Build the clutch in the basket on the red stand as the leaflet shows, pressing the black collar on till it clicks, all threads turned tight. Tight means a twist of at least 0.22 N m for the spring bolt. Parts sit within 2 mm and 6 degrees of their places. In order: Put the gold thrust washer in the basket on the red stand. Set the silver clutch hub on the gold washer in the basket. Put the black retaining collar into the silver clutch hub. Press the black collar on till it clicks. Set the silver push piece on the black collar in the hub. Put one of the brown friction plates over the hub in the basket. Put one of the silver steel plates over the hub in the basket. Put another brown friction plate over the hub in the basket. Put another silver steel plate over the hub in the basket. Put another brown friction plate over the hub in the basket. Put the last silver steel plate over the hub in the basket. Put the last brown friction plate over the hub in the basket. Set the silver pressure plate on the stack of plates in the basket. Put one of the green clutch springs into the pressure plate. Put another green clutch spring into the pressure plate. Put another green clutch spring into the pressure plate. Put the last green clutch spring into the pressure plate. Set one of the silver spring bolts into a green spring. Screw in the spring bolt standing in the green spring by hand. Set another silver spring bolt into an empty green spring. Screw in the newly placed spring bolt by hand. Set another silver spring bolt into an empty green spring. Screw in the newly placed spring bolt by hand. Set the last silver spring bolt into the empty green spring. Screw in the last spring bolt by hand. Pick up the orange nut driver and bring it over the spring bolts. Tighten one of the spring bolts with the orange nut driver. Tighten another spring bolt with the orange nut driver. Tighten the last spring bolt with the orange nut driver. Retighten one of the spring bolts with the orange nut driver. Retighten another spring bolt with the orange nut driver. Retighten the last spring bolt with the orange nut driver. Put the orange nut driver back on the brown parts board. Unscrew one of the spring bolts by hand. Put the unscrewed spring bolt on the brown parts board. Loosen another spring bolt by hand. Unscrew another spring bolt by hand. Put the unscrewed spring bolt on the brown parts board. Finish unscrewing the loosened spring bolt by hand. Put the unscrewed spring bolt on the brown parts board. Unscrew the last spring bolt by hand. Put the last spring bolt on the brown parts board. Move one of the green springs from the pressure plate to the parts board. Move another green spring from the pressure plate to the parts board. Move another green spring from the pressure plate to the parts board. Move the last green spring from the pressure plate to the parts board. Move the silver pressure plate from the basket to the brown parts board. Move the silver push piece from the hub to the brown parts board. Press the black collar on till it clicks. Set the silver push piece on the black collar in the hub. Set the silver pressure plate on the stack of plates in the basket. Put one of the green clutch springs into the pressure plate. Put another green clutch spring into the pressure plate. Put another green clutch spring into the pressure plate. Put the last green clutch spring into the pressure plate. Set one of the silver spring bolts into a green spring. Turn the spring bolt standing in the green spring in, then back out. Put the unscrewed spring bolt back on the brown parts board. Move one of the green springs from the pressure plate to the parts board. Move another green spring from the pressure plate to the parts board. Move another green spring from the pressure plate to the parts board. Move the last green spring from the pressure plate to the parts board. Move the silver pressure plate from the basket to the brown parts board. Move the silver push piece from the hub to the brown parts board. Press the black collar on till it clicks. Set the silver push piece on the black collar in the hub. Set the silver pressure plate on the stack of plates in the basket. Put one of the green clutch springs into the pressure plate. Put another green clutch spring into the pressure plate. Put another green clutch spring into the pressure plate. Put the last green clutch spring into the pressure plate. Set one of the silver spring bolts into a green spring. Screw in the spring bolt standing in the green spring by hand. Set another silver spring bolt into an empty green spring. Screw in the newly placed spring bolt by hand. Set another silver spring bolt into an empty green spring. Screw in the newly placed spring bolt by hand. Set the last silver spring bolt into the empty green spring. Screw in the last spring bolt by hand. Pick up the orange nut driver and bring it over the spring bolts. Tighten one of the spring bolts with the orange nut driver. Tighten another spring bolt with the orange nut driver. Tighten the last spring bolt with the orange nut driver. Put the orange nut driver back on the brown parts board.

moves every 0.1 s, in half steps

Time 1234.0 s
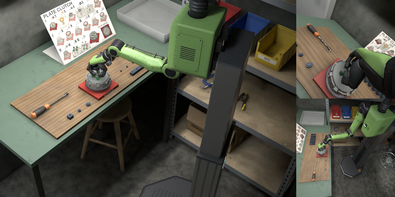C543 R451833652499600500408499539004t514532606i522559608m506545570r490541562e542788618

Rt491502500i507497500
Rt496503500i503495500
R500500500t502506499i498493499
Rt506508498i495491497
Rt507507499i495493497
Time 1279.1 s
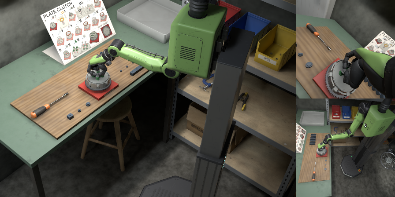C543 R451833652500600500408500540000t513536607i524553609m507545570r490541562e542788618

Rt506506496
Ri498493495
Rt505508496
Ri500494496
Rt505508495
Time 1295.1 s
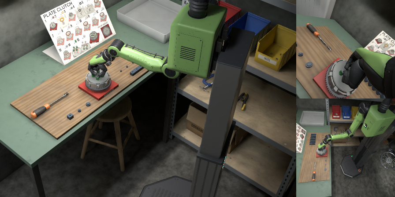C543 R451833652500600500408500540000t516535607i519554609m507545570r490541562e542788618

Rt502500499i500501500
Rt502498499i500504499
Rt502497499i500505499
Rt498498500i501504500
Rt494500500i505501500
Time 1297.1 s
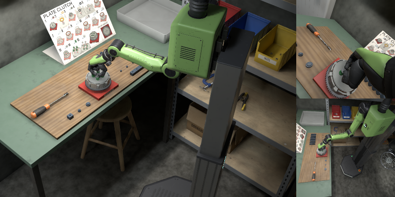C543 R451833652500600500408500540000t516535607i519554609m507545570r490541562e542788618

Rt502499499i499503499
Rt502498499i499505499
Rt500498500i500504500
Rt496499500i504502501
Rt492500500i507500501
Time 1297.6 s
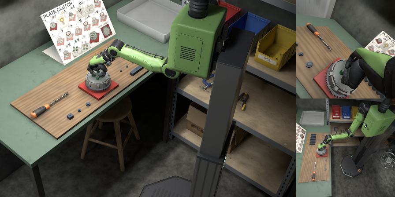C543 R451833652500600500408500540004t516533606i521558608m507545570r490541562e542788618

Rt491501500i508497500
Rt494502500i505496500
R500500500t499504500i500494499
Rt504508498i496492497
Rt506509497i494491496
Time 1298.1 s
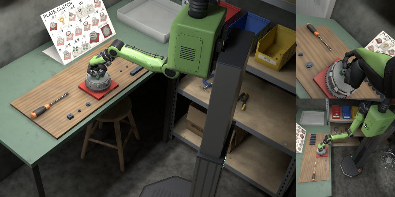C543 R451833652500600500408500540000t510537606i526553608m507545570r490541562e542788618

Rt506505499i496493497
Rt506505498i496493496
Rt507505497i498493496
Ri496494495
Rt507506496
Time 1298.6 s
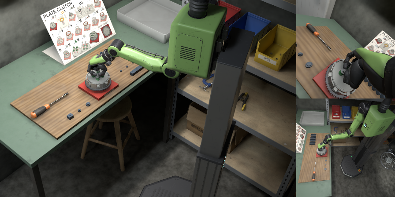C543 R451833652500600500408500540000t513536607i522553609m507545570r490541562e542788618

hold
Rt507507496i499494496
hold
hold
Rt506498499i499503500
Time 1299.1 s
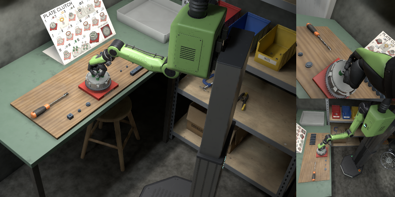C543 R450833652500600500408500539000t513536607i520553608m507545570r490541562e542788618

Rt506497499i498506500
Rt506497499i499506500
Rt499498500i502503500
R500498502t494500500i506501500
Rt490501500i508498500
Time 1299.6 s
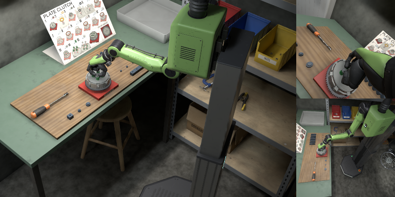C543 R451833652500600500408500540003t514533606i523558608m507545570r490541562e542788618

Rt491502500i506497500
R500500500t497503500i502495500
Rt503506499i497493498
Rt507509498i495491497
Rt507506499
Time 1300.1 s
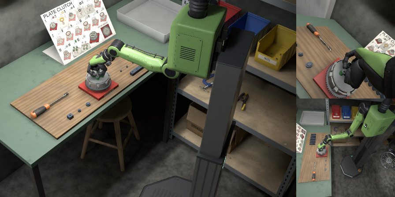C543 R450833652500600500408500540000t510537606i526553608m507545570r490541562e542788618

Rt506505498
hold
Rt506505497i495493495
Rt506506496
Rt507506496i496493495
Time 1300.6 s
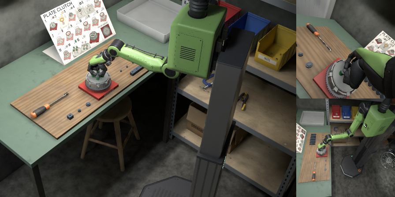C543 R451833652500600500408500540000t514535607i520554609m507545570r490541562e542788618

Rt507507496
Rt505508496i500493496
Rt505508496
Rt502500499i500501499
Rt502499499i500503499
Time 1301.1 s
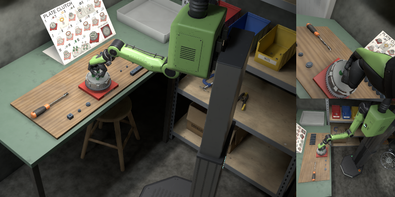C543 R451833652500600500408500540000t518535606i519555609m507545570r490541562e542788618

Rt501498499i499505499
Rt499498500i501504500
Rt495499500i504502500
Rt492500500i508499500
Rt491501500i508497500
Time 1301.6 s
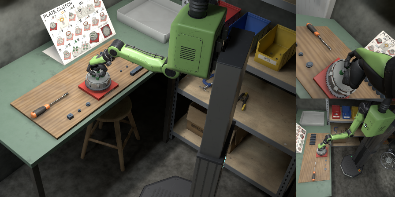C543 R451833652500600500408500540003t512533606i525558608m507545570r490541562e542788618

Rt495502500i504496500
Rt500505500i499494499
Rt505508498i495491497
Rt506509498i495491497
Rt506505498
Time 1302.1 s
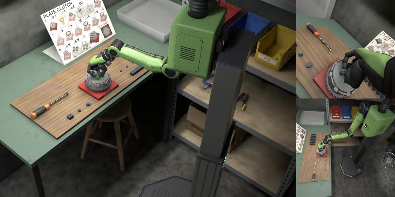C543 R450833652500600500408500540000t510537607i526552609m507545570r490541562e542788618

Ri495493496
Rt506505497i495494495
Rt507506497
Rt507507496
Ri498493495
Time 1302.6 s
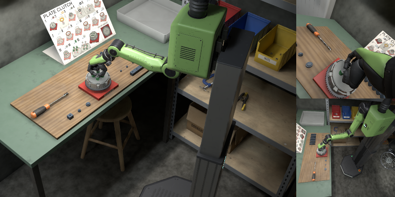C543 R451833652500600500408500540000t515535607i522554609m507545570r490541562e542788618

Rt505507496
hold
Rt504508496
Rt502499499i500502499
Rt502498499i499505499
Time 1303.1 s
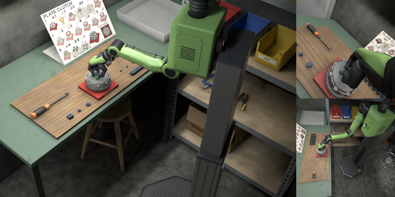C543 R451833652500600500408500540000t518535606i519555609m507545570r490541562e542788618

Rt501497499i500505499
Rt497498500i503503500
Rt493500500i507500500
Rt490501500i508497500
Rt493502500i505496500
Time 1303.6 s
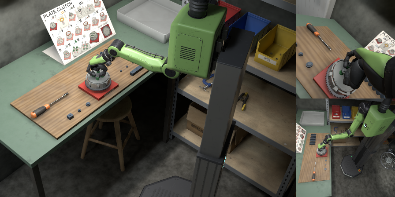C543 R451833652500600500408500540002t510534606i526557608m507545570r490541562e542788618

Rt498504500i501495499
Rt504507499i497492498
Rt506509498i495491497
Rt506505499
Rt506505498
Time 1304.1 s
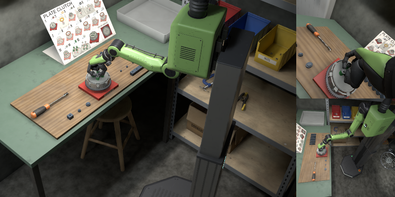C543 R450833652500600500408500540000t511537607i526552609m507545570r490541562e542788618

Ri495494495
Rt507505497
hold
Rt507507496i498493495
Rt507507496
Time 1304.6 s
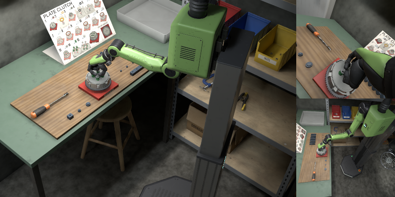C543 R451833652500600500408500540000t514536607i521554609m507545570r490541562e542788618

hold
Ri500494496
Rt504499499i498501500
Rt505498499i498505500
Rt505497499
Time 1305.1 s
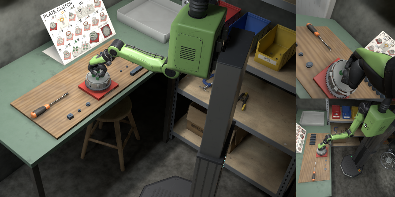C543 R451833652500600500408500539001t518534606i518556608m507545570r490541562e542788618

Rt500498500i502504500
Rt494499500i505501500
Rt491501500i508498500
Rt491502500i507497500
Rt496503500i503496499
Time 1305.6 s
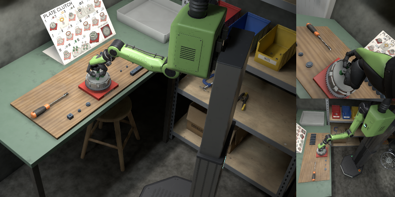C543 R451833652500600500408500540001t509534606i527556608m507545570r490541562e542788618

Rt502506499i498493498
Rt506508498i495491497
Rt507506498i495492497
Rt506505498
hold
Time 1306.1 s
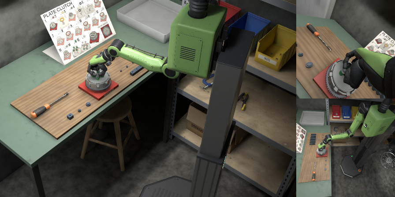C543 R451833652500600500408500540000t512536607i524553609m507545570r490541562e542788618

Rt506506497i497494496
Ri497494495
Rt506507496i496494495
Rt506507496
hold
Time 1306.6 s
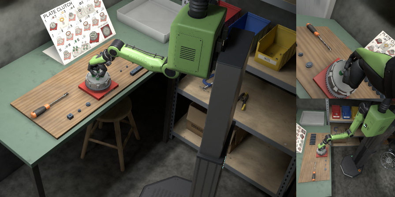C543 R451833652500600500408500540000t515535607i519554609m507545570r490541562e542788618

Rt506508495i501493496
Rt504500499i500500499
Rt503499499i499502500
Rt503498499i499505500
Rt500498499i500504500
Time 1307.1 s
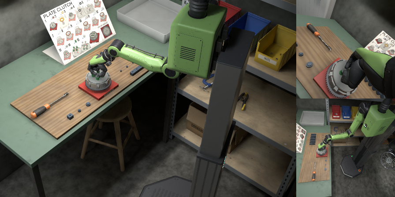C543 R451833652500600500408500540002t519534606i519557608m507545570r490541562e542788618

Rt496498500i504502500
Rt492500500i507499500
Rt491502500i508497500
Ri504496500
R500498500t499505500i500494499
